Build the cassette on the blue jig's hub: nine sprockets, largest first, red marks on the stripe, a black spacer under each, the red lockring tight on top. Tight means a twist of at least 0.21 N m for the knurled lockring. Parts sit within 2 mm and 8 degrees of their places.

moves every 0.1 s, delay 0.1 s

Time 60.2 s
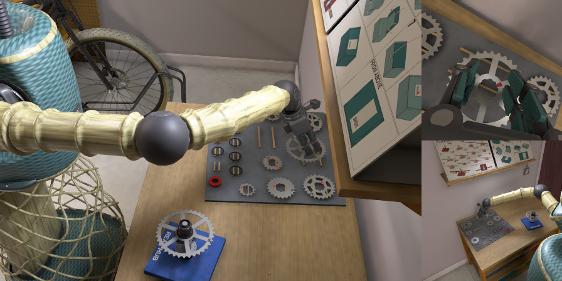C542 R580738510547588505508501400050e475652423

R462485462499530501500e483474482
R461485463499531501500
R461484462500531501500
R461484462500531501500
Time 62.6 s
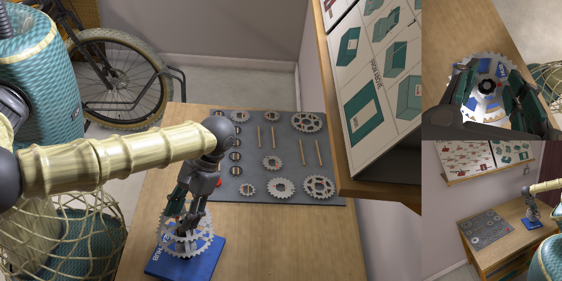C542 R483714418463588470436499577050e412625367

hold
hold
hold
hold
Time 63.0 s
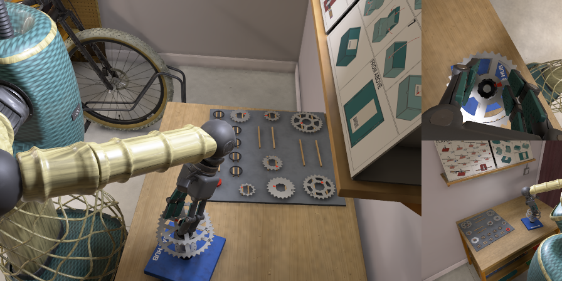C542 R482715417462588470437499578050e412626367

R500502500
R500504500
R500503499
hold
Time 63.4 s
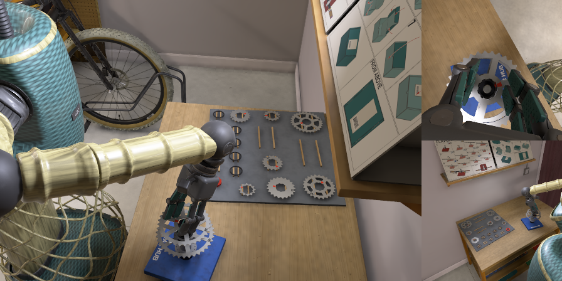C542 R482716417462588470437499578050e412626367

R500500501
R500500502499501500500
R500501502
R499501500500500500500
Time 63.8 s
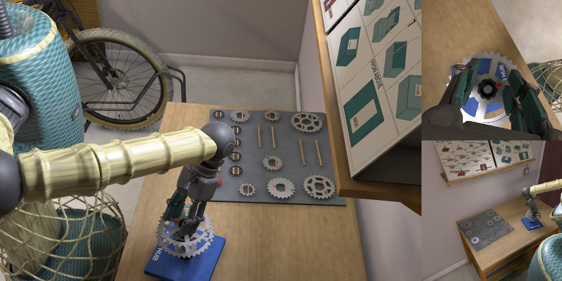C542 R482716417462588470437499578050e413626367

hold
hold
R499505501
R500510501
